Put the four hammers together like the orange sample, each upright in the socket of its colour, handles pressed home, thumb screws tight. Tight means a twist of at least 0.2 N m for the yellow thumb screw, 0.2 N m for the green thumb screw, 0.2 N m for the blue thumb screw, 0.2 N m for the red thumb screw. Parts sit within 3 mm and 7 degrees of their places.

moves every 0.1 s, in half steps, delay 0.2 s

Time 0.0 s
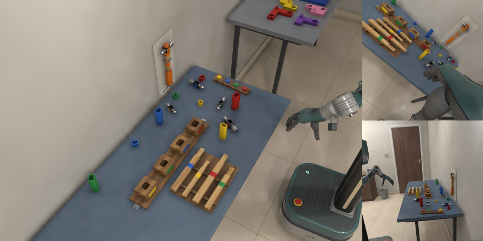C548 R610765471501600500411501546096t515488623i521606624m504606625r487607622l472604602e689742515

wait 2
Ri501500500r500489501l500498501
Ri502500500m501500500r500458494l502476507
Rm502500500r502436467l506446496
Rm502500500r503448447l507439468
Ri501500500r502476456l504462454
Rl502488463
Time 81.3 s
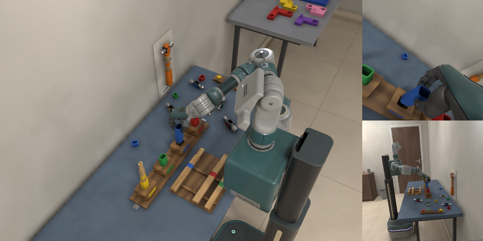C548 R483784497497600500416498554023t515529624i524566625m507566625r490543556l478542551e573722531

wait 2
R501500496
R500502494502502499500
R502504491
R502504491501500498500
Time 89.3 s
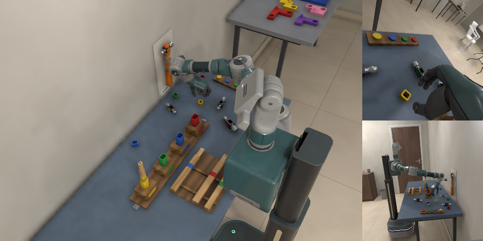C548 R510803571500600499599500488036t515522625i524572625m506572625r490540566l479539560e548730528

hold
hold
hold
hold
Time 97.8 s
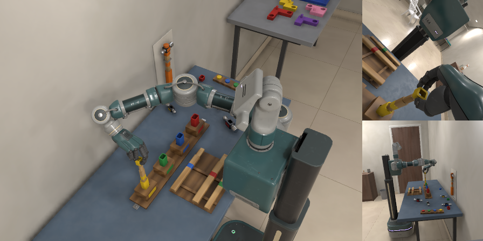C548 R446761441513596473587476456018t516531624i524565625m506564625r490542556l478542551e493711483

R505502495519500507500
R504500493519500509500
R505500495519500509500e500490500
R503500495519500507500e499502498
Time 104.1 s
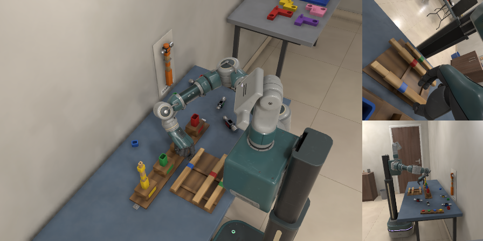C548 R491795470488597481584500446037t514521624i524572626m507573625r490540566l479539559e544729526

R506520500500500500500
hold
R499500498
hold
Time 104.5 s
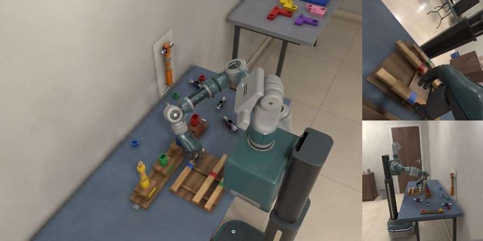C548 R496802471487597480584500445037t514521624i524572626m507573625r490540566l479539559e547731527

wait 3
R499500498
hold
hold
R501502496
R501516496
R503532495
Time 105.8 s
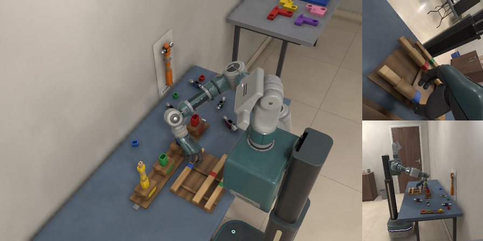C548 R496810470487597480584500445036t515521624i524572626m507572625r490540566l479539559e546735526

R501510498t500502500i500498500m500498500r499500500l501500500
Rt500498501i500501500l500500501
Ri500501500m500499501r500500501
Rm500495500
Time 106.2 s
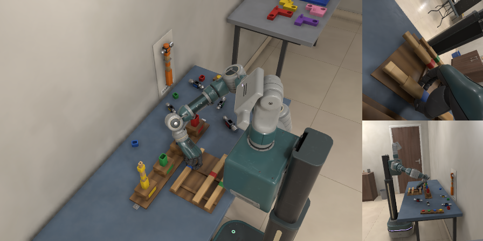C548 R496813470487597480584500445027t515527624i523568625m506569625r490540565l479539559e545737525

Rt500499500
Rm500494500
Rm500495500
Rt500503499m500499499
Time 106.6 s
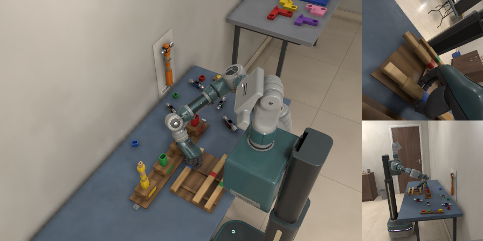C548 R496813470487597480584500445028t515524625i523568625m506566625r490540566l478539560e545737525

Rt501514497i500496499m500496498r500500499l501500498
Rt502524493i499491498m499492496r500500497l501500497
Rt502528491i499487497m499486494
Ri499489497m499485493r500500497l501500497
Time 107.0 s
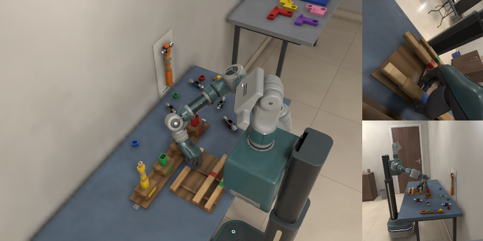C548 R496813470487597480584500445024t516527624i523567625m506565625r490540565l479539559e545737525

Ri499488496m500484493r500500497
Rl501500498
R499500498i499489497r500500497l500500498
R499498498l500500498
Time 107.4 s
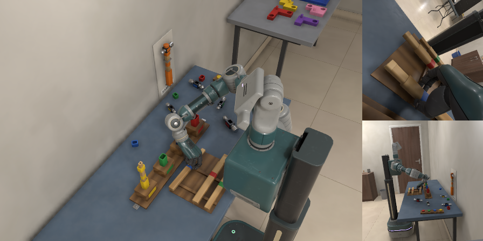C548 R496813470487597480584500445022t516528624i523565624m507564625r490540561l480539555e545737525

R501486498e501490504
R499468498r500501497l500501498e497478505
R490442501507490496500
R476420503514478492500
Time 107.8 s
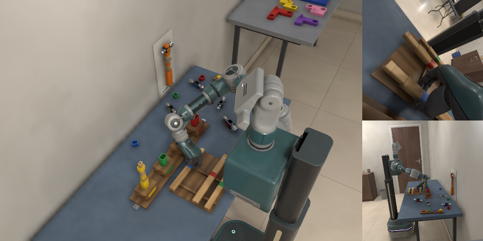C548 R496812470487597480584500445022t516528624i524565625m507564625r491540559l479539553e545735526

R459410503522466490500
R452410507528458488500r499501499l500501499
R444414509532452489500
R441416510535448490500
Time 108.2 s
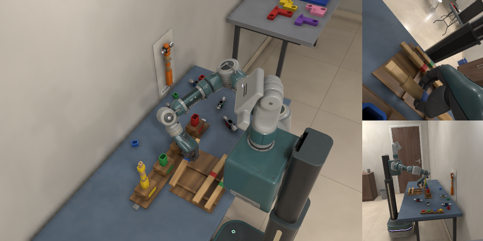C548 R490796472495599489592501462022t516528624i524565625m507564625r491541557l479540552e531724522

R437420511536446494500r500502499l500501500e405384429
R435426512537446498500e417362417
R432428517536448502500e439392422
R434434516532452504500e455424429
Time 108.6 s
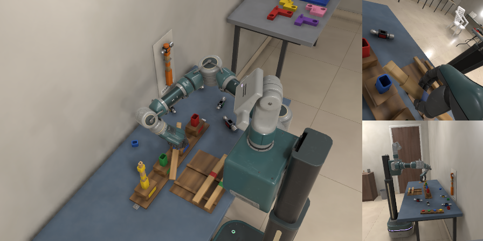C548 R477778476500599513600500499022t516528624i524565625m507564625r490543556l478542551e512703508

R438444517529458507500e471436440
R447456513522466506500e480452452
R463470508516478504500
R476482504509488504500
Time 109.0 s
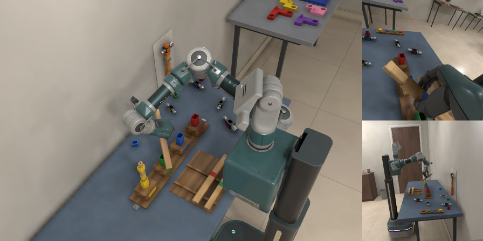C548 R463766481489594533595500532022t516528624i524565625m507564625r490543556l478542551e505689495

R490492501505494503500
hold
hold
hold
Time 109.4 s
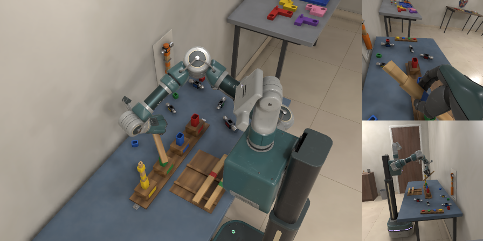C548 R458762482484591537592500540022t516528624i524565625m507564625r490543556l478542551e504687493

hold
hold
R501500498
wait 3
B498498500
B491494500
B480486500
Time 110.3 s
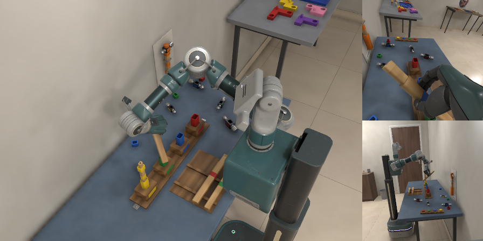C548 R458762482484591537592500540022t516528624i524565625m507564625r490543556l478542551e504687493

B469479500
B460472500
B453468500
B448465500
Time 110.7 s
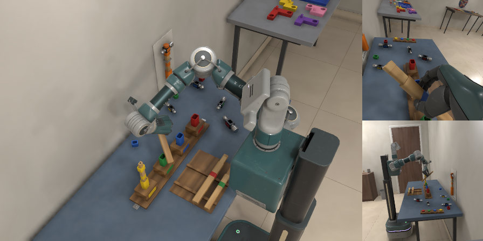C548 R472762482484591537592500540022t516528624i524565625m507564625r490543556l478542551e518687493

B446463500
B446463500
B448464500
B451467500
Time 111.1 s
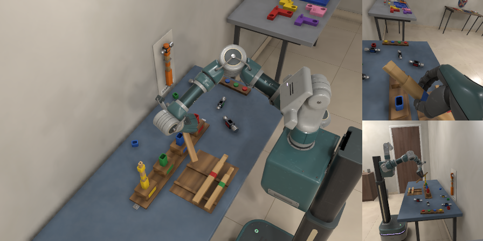C548 R496762482484591537592500540022t516528624i524565625m507564625r490543556l478542551e546687493

B457470500
B465476500
B475482500
B485490500
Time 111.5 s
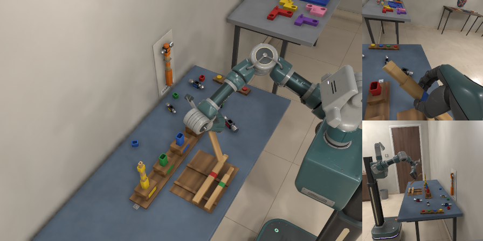C548 R523762483484591537592500540022t516528624i524565625m507564625r490543556l478542551e568688493

hold
hold
hold
hold
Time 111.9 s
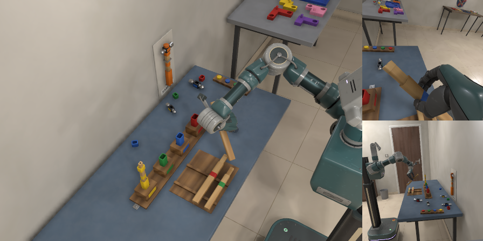C548 R527762483484591537592500540022t516528624i524565625m507564625r490543556l478542551e572688493

hold
hold
hold
hold
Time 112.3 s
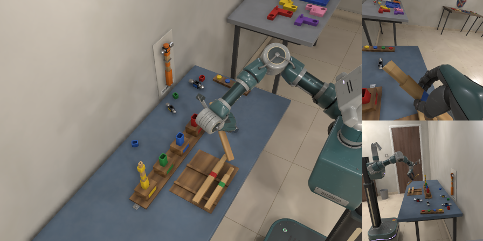C548 R527762483484591537592500540022t516528624i524565625m507564625r490543556l478542551e573687493

R491496505507496502500
R481490514514490504500
R461482525526480511500
R445474534536472517500
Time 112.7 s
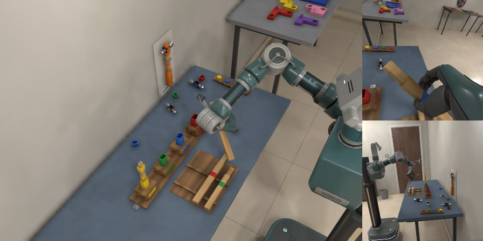C548 R526762484482590540591500542022t516528624i524565625m507564625r490543556l478542551e572687492

R433468535542466524500
R428468531545462529500
R423468523546462533500e487508483
R421470514545462535500e484538502
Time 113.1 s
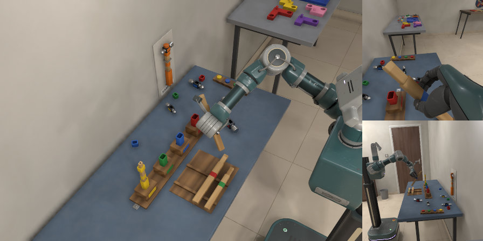C548 R513756492461574555580498560022t516528624i524565625m507564625r490543556l478542551e570683486

R417480508540464539500e483558515
R419488506535466538500e484568517
R432502502529472531500e484568511
R450516499521480523500e484562502
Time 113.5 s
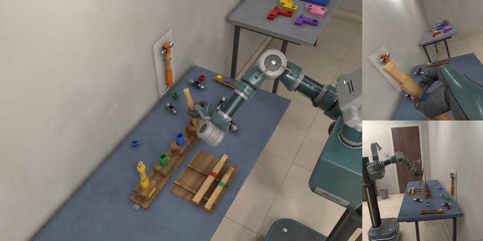C548 R494750495431543558563495578022t516528624i524565625m507564625r490543556l478542551e567693488

R474522497513488515500e490544501
R493522498
R501512498
hold
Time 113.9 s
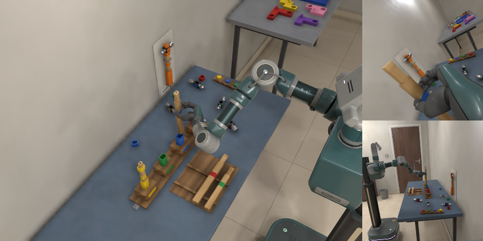C548 R485754496419524553553493584022t516528624i524565625m507564625r490543556l478542551e565702488

hold
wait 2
R499498498
hold
hold
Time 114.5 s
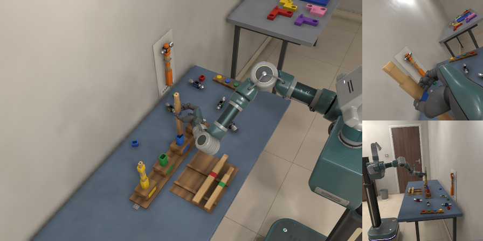C548 R485754496419524553553493584022t516528624i524565625m507564625r490543556l478542551e565703488

hold
R501500498
R503504497499498502500
R506508498497498505500
R506508498495498505500
R504508499
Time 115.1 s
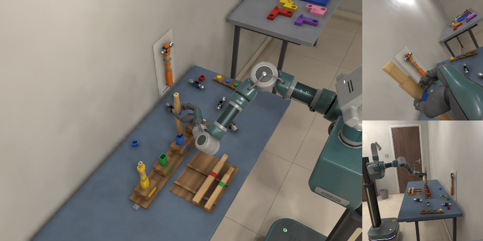C548 R485755495418523552552495585022t516528624i524565625m507564625r490543556l478542551e565703489

R502506499498500501500
R500506500
R500504500
R500504500
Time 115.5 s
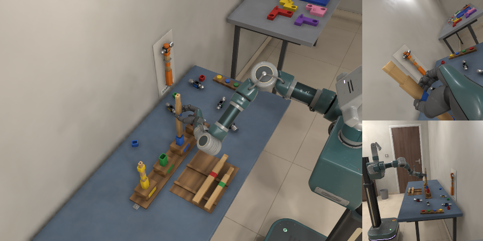C548 R485756496417523551552497585022t516528624i524565625m507564625r490543556l478542551e565704489

R501504502
R500504500
R500504500
R501504498
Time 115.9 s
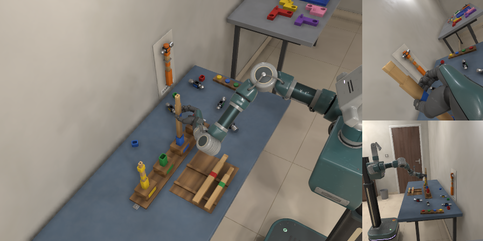C548 R485758496418524551552497585022t516528624i524565625m507564625r490543556l478542551e565705489

R501506496
R501508496
R501508496
R501506498
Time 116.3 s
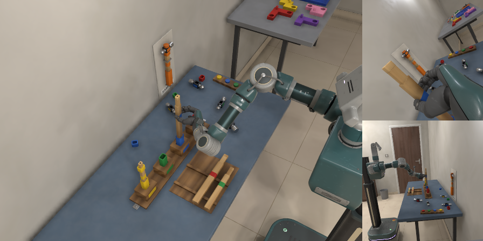C548 R485759496418523551552497585022t516528624i524565625m507564625r490543556l478542551e565706489

R501504498
R501500498
hold
hold
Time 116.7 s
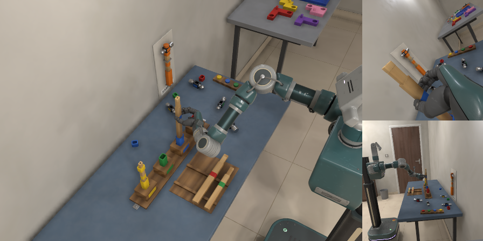C548 R485761496417523551552497585022t516528624i524565625m507564625r490543556l478542551e564707489

hold
R501512498t502531488i498487496m498483493
R501526498t503540481i498482493m498478489e499530502
R501542498t504541480i497481493e499546504
R502548499t504543479i497479492m498476488e499550502
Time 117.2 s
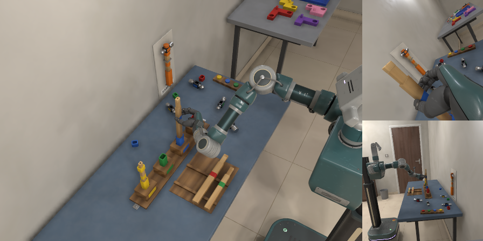C548 R485763496417523551552497585021t515528624i524564625m507564625r490543556l478542551e564709489

R502552499m495476488
R501552498e499552496
R501546496t506543478m501477489e502556499
R501538498e504546501
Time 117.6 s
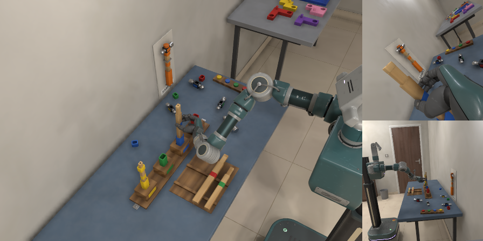C548 R485775496417523551552497585021t515528624i523564624m506563625r490543556l478542551e564720489

R499528498e504534499
R499520498e504524499
R501524498e504522499
R501528496
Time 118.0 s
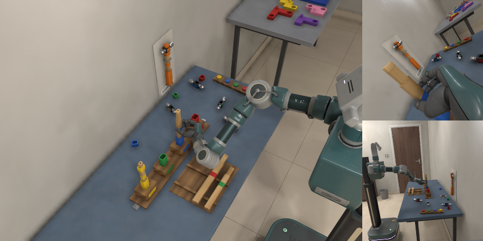C548 R485779496417522552553497585020t516528624i524564625m500563625r490543556l478542551e564727489

R501530496t502543479
R501530498t503544477e504524501
R501528498
hold
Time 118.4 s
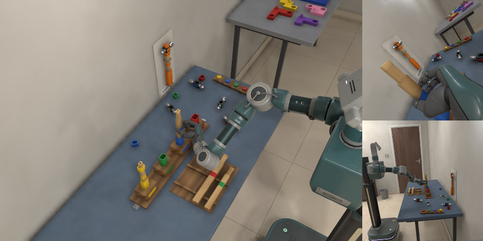C548 R485781496417521552552496585020t520528624i524564625m500563625r490543556l478542551e565729488

hold
R501512498498500499500t499534486i497485495m505482492
R503500497500500500500t499512497i499495499m502494498
R514496490t500499500i500501500m499500500
R528492480498502499500t500499500m499501500e502482506
